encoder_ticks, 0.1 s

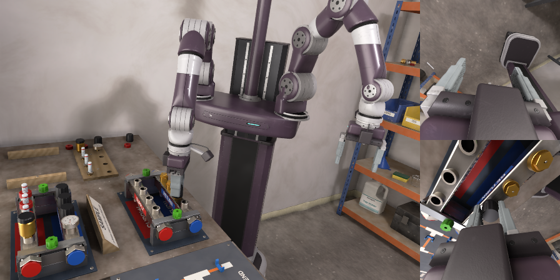R joints -16 31 45 74 0 30 94, 454 -73 98, 0 0 -100, -98 -21 0, 34. L joints 52 4 29 117 0 30 -52, 242 417 226, 0 0 -100, 0 -100 0, 94. Torso joints 773. Base. Camera 1235 276 600, -88 -30 -36, -35 93 10
1862,2398,2554,2895,2050,2392,3115,34,2636,2094,2377,3384,2051,2386,1458,94,773,0,0,2048

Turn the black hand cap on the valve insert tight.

1861,2399,2554,2895,2050,2393,3117,46,2636,2094,2377,3384,2051,2386,1457,94,773,0,0,2048
